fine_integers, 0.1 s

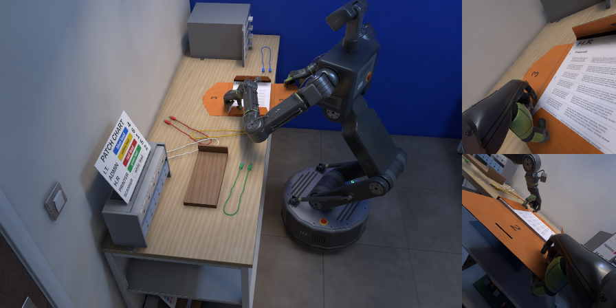R 360 -117 -5, 28 33 -90, 60 67 43, 28, tips 16 17 106, 16 76 108, 6 44 74, -10 40 66, -22 39 59. L 515 207 14, 9 -3 -100, -100 2 -9, 28, tips 16 -17 106, 16 -76 108, 6 -44 74, -10 -41 66, -22 -39 60. Base. Camera -575 1599 1351, 45 -56 -69, -80 -60 -4
36010,-11683,-542,10449,27375,6300,2783,1614,1722,10646,1603,7626,10801,641,4386,7449,-953,4000,6608,-2153,3936,5933,51526,20683,1361,-21692,22093,-1386,2757,1620,-1745,10631,1626,-7642,10799,627,-4362,7427,-993,-4058,6617,-2176,-3903,5974,0,0,0

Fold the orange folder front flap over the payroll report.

36950,-10973,1174,10845,27370,5752,2888,1665,1713,10647,1603,7826,10701,639,4386,7459,-958,4015,6585,-2139,3936,5936,51450,20708,519,-21694,22042,-1439,2871,1767,-1617,10659,1627,-7657,10804,628,-4363,7482,-1006,-4076,6580,-2134,-3832,5973,-6,12,0
